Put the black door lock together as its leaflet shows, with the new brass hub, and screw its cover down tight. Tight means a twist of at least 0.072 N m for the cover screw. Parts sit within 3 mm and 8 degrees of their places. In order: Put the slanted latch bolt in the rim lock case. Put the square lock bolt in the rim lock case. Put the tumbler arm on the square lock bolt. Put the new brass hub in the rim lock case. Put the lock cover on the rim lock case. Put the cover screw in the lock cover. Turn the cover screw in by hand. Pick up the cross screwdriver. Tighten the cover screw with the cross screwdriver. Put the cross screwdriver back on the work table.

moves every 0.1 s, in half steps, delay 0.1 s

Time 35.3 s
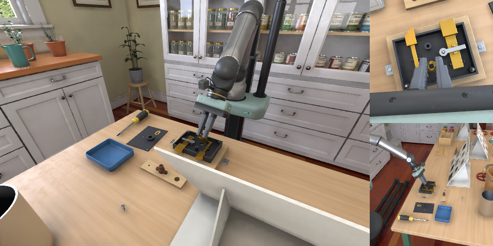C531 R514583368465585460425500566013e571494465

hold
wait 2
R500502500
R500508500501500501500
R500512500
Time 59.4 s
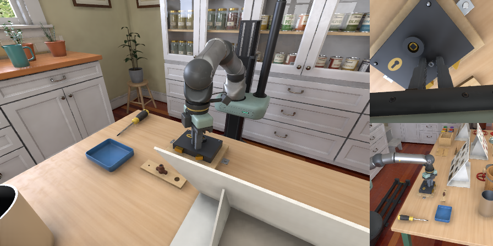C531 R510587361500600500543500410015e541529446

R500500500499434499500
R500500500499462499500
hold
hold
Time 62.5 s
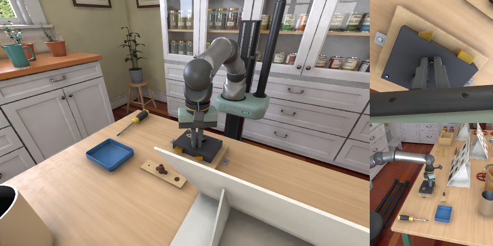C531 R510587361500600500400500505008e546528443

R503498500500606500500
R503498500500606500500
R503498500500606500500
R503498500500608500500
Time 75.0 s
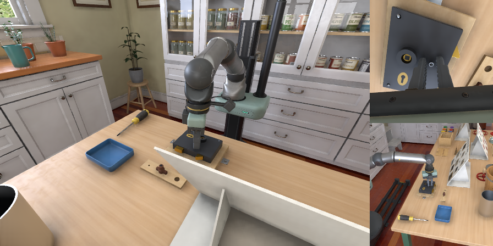C531 R510587361500600500494500400015e543528445

R499500501500394500500
R500500500500398500500
R500500500500412500500
R500500500500432500500
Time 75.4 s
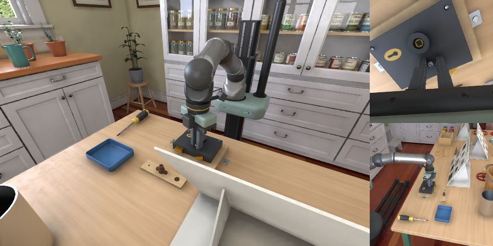C531 R510587361500600500566500425015e540528446

R500500500500462500500
hold
hold
R500500500500502500485
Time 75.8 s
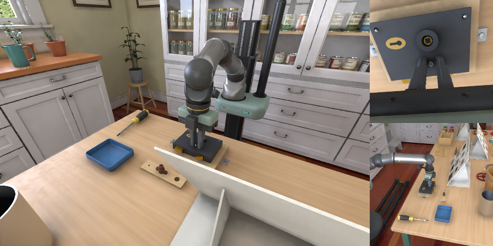C531 R510587361500600500582500443015e540529446

hold
hold
R501500499
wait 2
R501500499499526499500
R501500499499556499500
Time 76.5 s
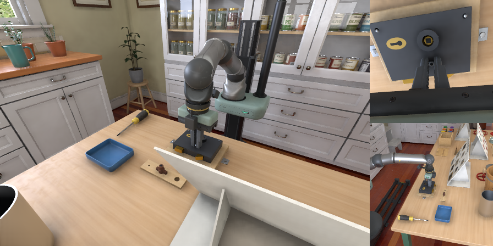C531 R510587361500600500581500442008e540529446

R501500499500580500500
R501500499500596500500
R501500499500604500500
R501500499500606500500
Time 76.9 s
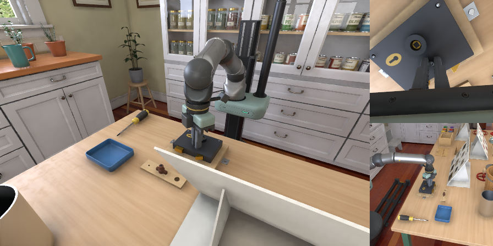C531 R510587361500600500538500407008e541528446

R501500499500606500500
R501500499500606500500
R501500499500606500500
R501500499500606500500
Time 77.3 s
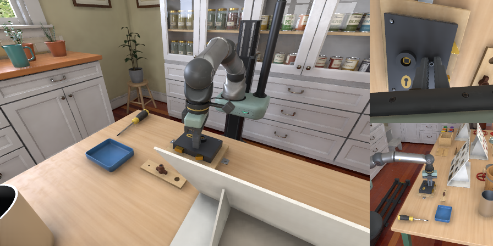C531 R510587361500600500459500409008e543528445

R501500499500606500500
R501500499499606499500
R503500500499604499500
R503500500500604500500
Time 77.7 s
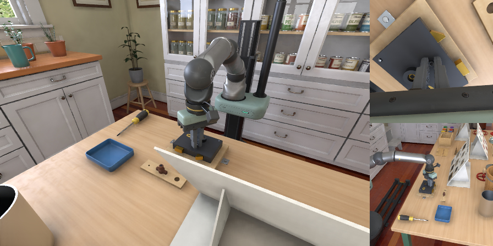C531 R510587361500600500406500466008e545528444

R503500500500606500500
R503500500500606500500
R503500500500606497500
R503500500500606497500
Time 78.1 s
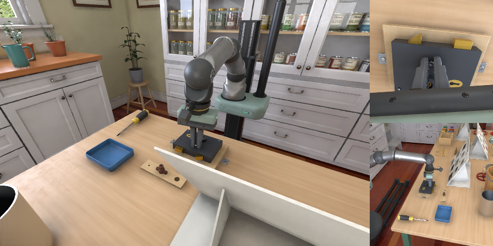C531 R510587361499600500410499544008e548527443

R503500500500606500500
R503500500500604500500
R503500500499604499500
R503500500499606499500
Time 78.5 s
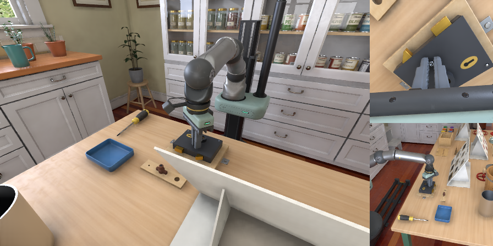C531 R509587361499600500469500595008e550527442

R503500500501606499500
R504500498501606499500
R504500498500604500500
R504500498499604499500
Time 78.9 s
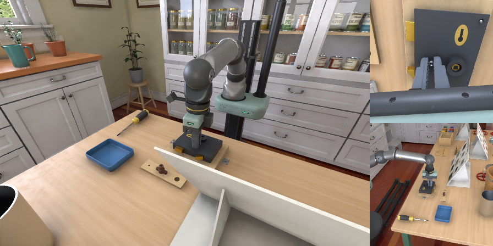C531 R509587361500600500548500588008e551528441

R504500498499606499500
R503500497500606500500
R503500497500606500500
R503500497500602500500
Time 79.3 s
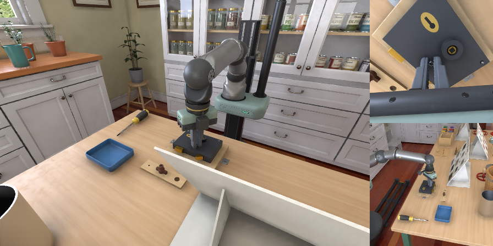C531 R510587361500600500596500527008e553529440

R503500497497588500500
R501500499497568500510
R501500499500538500507
R500500500500508500500
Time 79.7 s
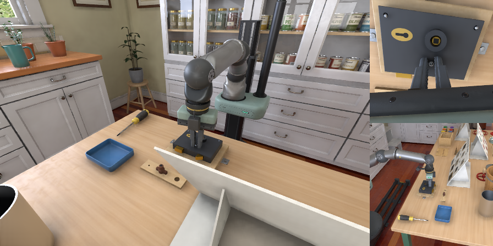C531 R510587361500600499592500462018e555529439

R497500500500474500500
R500498500500446500500
R500500500500420500500
R500498500500402500500
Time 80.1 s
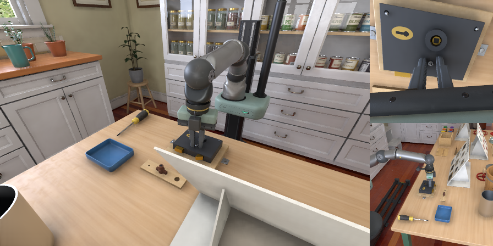C531 R510587361500600500597500476015e555529439

R499502501500396500500
R499502501500394500500
R500498500500394500500
R500500500500394500500
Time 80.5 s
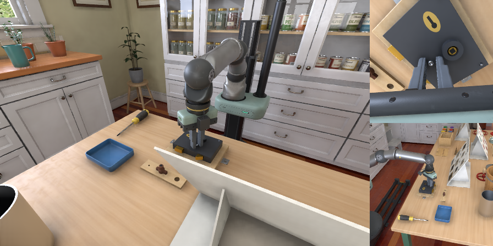C531 R510587361500600500586500551015e553528440

R500500500500394500500
R500500500500396500500
R500500500500396500500
R500500500500394500500
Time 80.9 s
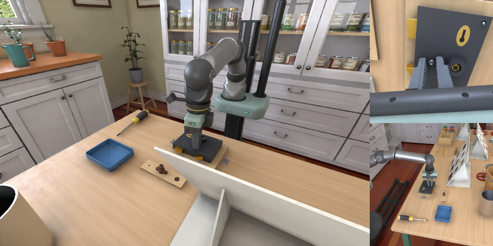C531 R510587361500600500523500597015e551528441

R500500500500394500500
R500500500500394500500
R500498500500396500500
R500500500500396500500
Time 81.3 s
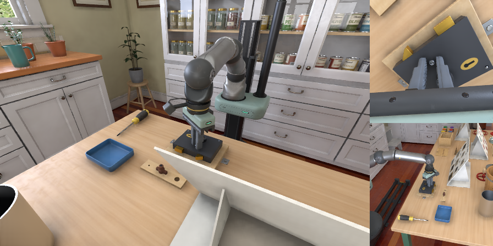C531 R510587361500600500446500584015e548527443

R500500500500394500500
R500500500500394500500
R500500500500394500500
R500500500500394500500
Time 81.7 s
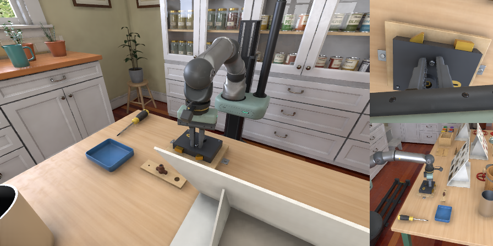C531 R510587361500600500402500520015e546527443

R499500501499396501500
R500500500499396501500
R501500499500394500500
R500502500500394500500
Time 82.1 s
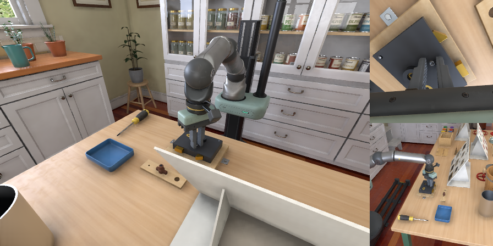C531 R510586361500600499418499443015e544527445

R500500500500394500500
R500500500500394500500
R499502499500396500500
R499498501499396501500
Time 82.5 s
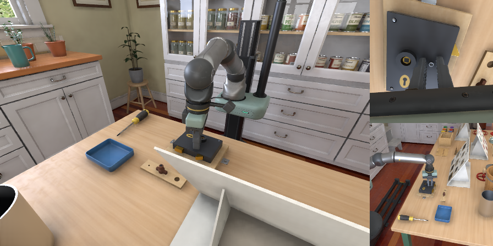C531 R510587360500600500484500401015e542528445

R500500500500394500500
R500500500500396500500
R500502500500412500500
R500500500499432501500
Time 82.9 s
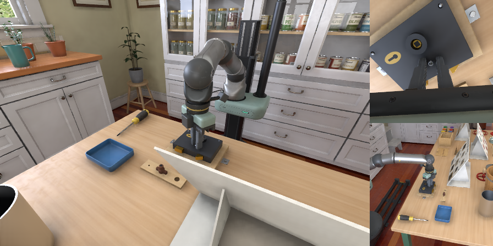C531 R510587361500600500559500419015e540529446

R500500500500462500500
hold
hold
R501500499500500500485
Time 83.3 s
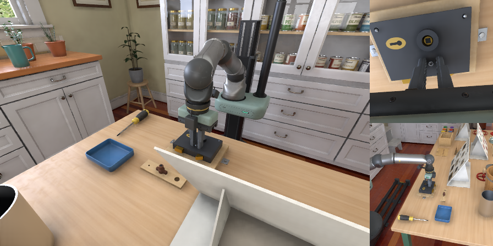C531 R510587361500600500582500442015e539529446

hold
R501500499
hold
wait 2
R501500499500528500500
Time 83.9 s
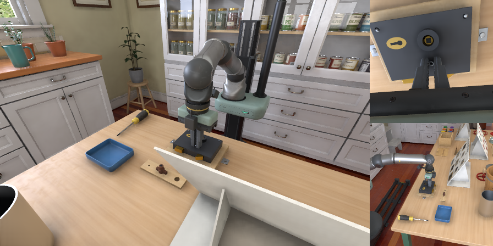C531 R510587361500600500582500442008e539529446

R501500499500558500500
R501500499500580500500
R501500499499596501500
R501500499499604501500
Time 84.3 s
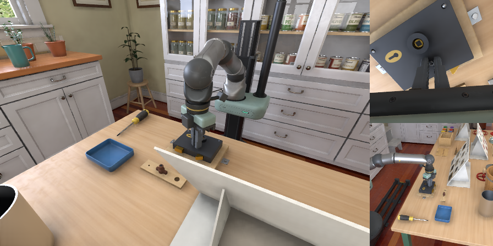C531 R510587361500600500547500412008e540529446

R501500499500606500500
R501500499499606499500
R501500499500606500500
R501500499500606500500
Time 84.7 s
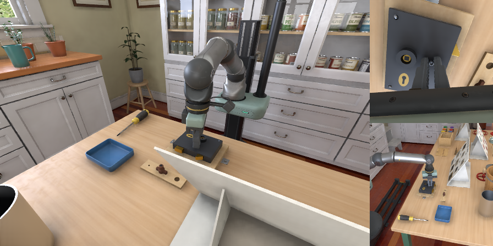C531 R510587361500600500469500405008e542528445

R501500499500606500500
R501500499500606500500
R501500499499606499500
R503500500499604499500
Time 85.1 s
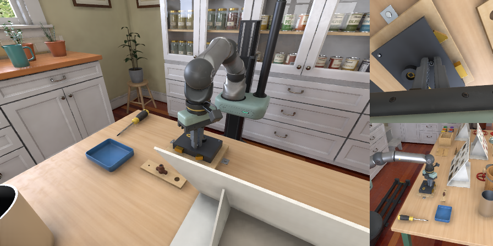C531 R510587361500600500410500457008e544528444

R503500500500604500500
R503500500501606499500
R503500500501606499500
R503500500500606500500
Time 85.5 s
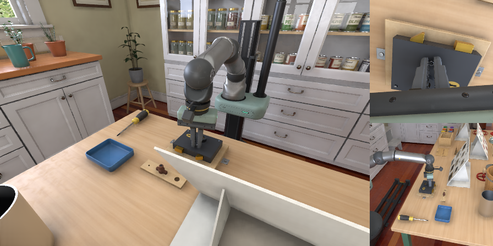C531 R510587361500600500406500535008e547527443

R503500500499606499500
R503500500499606499500
R503500500500604500500
R503500500500604500500
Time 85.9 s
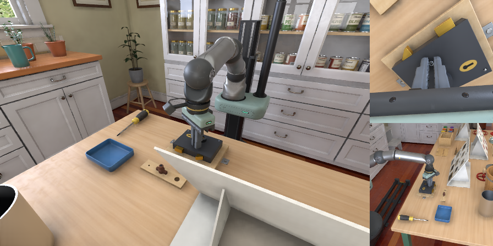C531 R510587361500600500461500592008e549527443

R503500500500606497500
R503500500500606497500
R503500500500604500500
R503500500500606500500
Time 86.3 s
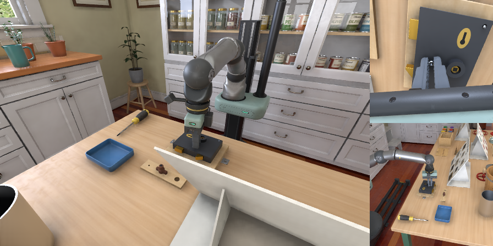C531 R510587361500600500538500592008e551528442

R503500500500606500500
R504500498500606500500
R501500499499606499500
R501500499499604499500
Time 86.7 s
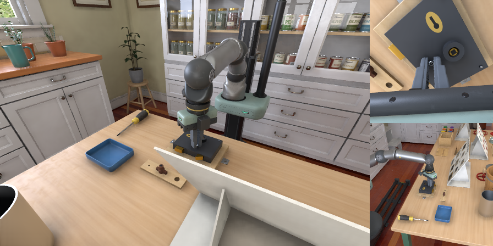C531 R510587361500600500593500536008e553528440

R501500499500602500500
R501500499500588500500
R501500499500568500510
R501500499500538500507
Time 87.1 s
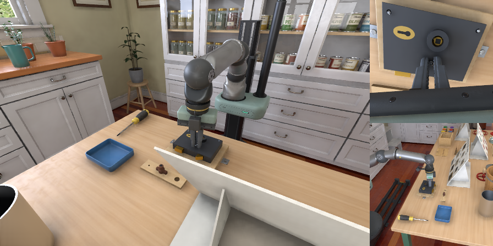C531 R510587361500600500594500467008e555529439

R501500499
hold
hold
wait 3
R499498501
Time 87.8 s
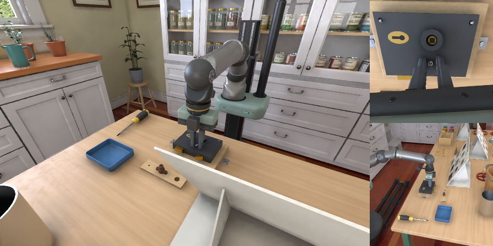C531 R510587361500600500590500457015e555529439

hold
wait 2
R500498500
R500486500e505488497
R500470500e505470497
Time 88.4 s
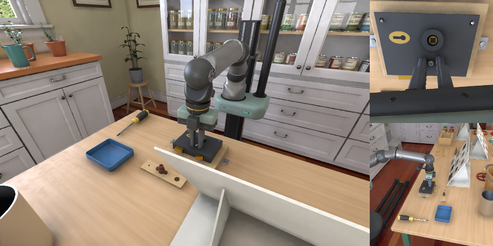C531 R510586361500600500590500457015e555529439

R500456500e501458499
R499448499e497456500
R500446500e497456500
R500452500e499456501
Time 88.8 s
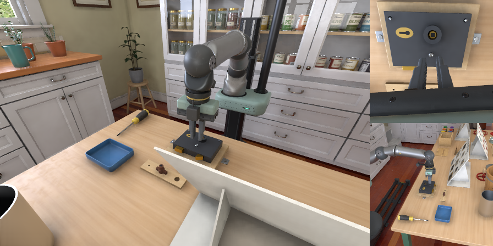C531 R510577361500600500590500457015e555521439

R500458500e500456500
R500458500e500456500
R500456500e501456501
R500464500e503456500
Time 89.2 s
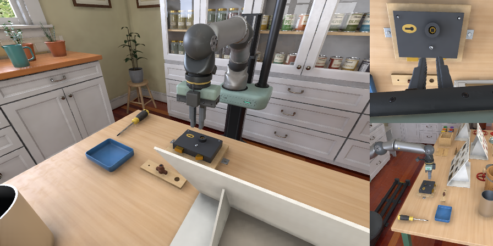C531 R510567361500600500590500457015e555511439

R500478500e503464500
hold
hold
hold
